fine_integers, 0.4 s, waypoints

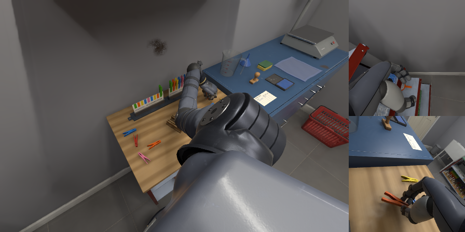R 254 -723 32, 2 -6 -100, -95 -30 0, 5, tips 14 36 123, 24 56 125, 6 57 124, -10 41 62, -21 40 56. L 551 349 211, 0 0 -100, -98 -19 0, 36, tips 15 -21 124, 24 -72 125, 6 -73 125, -10 -40 66, -21 -39 60. Base. Head -58 52. Camera 90 -65 664, 33 -53 -79, -85 -53 0
25399,-72343,3159,25038,-18303,843,523,1402,3626,12280,2406,5633,12489,599,5663,12369,-961,4050,6227,-2081,3958,5611,55101,34924,21123,-24245,19967,-36,3636,1522,-2113,12394,2371,-7240,12513,638,-7259,12513,-989,-4042,6609,-2107,-3946,5970,0,0,0,-10151,9032

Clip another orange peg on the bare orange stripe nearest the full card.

22966,-69781,12133,26246,-15207,-230,45,1815,5467,11555,2112,4392,12003,553,4762,12026,-956,4100,5800,-2057,3988,5254,55028,34904,21109,-24208,19889,-161,3623,1527,-2062,12391,2366,-7231,12505,635,-7266,12510,-1000,-4086,6473,-2075,-3950,5972,-1,-2,-2,-10146,9032
